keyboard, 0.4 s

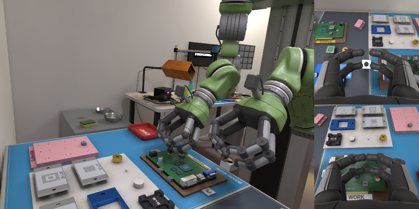R 37 231 516, -60 71 -38, -53 0 85, 0, tips 18 -7 130, 18 6 130, -18 12 131, -18 -12 131. L 139 180 367, -63 67 -39, -53 0 85, 9, tips 18 13 131, 18 -13 131, -18 -16 132, -18 16 132. Base. Camera 289, 2 23 97, 100 -7 0

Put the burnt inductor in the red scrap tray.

R> a21 r17 w67 k1 j1 L> x1
